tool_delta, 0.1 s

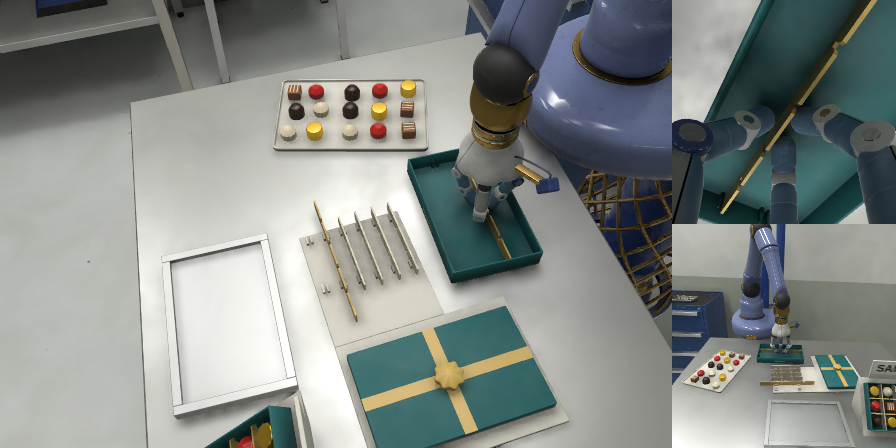R 177 734 549, 3 100 0, -97 3 -24, 14, tips 0 -16 147, 13 7 146, -13 7 146. Camera 1657, -5 82 58, 100 6 0

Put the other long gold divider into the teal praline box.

R500501488500500500501t500501499i500500500m500500500
